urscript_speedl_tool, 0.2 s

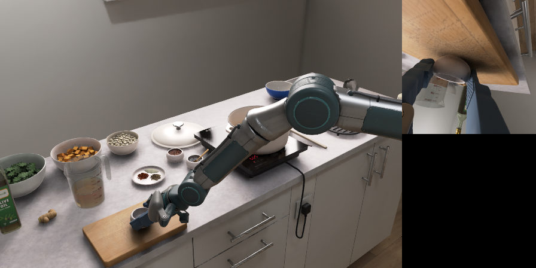R -212 762 882, -72 66 22, -29 0 -96, 67. Camera 808, -1 47 88, 100 3 0

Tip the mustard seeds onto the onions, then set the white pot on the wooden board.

speedl(in_tool([0.001, -0.002, -0.001, 0.00, 0.00, 0.00]), a=5)
rq_move(0)
